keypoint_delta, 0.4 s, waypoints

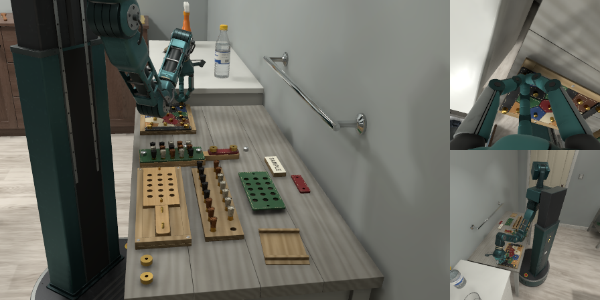R -139 530 1551, 1 100 1, 11 1 -99, 0, tips 0 -6 153, 7 4 153, -8 4 152. Base. Camera 576, 2 43 90, 100 -5 0

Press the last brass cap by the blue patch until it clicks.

R500501502499500498499500498t500508496i490494495m508495496 B500500500
